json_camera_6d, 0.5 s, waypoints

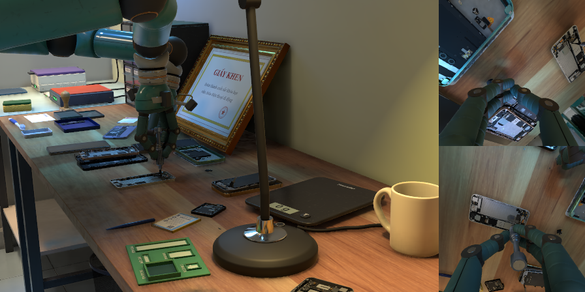R -132 12 1289, 4 97 25, 68 -21 70, 4, tips 0 -10 145, 12 10 146, -12 12 145. L -152 6 1442, -17 98 1, -34 -5 -94, 0, tips 0 6 145, 12 -4 146, -12 -3 146. Base. Camera 391, -2 -97 -25
{"right": {"position": [-0.132, 0.012, 1.289], "rotation": [-0.730, -0.143, 0.668, 0.682, -0.206, 0.701], "gripper": 0.004, "thumb": [0.000, -0.010, 0.145], "index": [0.012, 0.010, 0.146], "middle": [-0.012, 0.012, 0.145]}, "left": {"position": [-0.152, 0.006, 1.442], "rotation": [0.923, 0.165, -0.347, -0.344, -0.050, -0.938], "gripper": 0.000, "thumb": [0.000, 0.006, 0.145], "index": [0.012, -0.004, 0.146], "middle": [-0.012, -0.003, 0.146]}, "base": [0.000, 0.000, 0.000]}

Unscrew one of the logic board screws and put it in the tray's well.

{"right": {"position": [-0.131, 0.014, 1.288], "rotation": [-0.999, 0.022, 0.026, 0.020, -0.246, 0.969], "gripper": 0.000, "thumb": [0.000, 0.009, 0.135], "index": [0.012, -0.003, 0.140], "middle": [-0.012, -0.006, 0.138]}, "left": {"position": [-0.152, 0.006, 1.442], "rotation": [0.923, 0.165, -0.347, -0.344, -0.050, -0.938], "gripper": 0.000, "thumb": [0.000, 0.004, 0.144], "index": [0.012, -0.002, 0.145], "middle": [-0.012, -0.002, 0.146]}, "base": [0.000, 0.000, 0.000]}
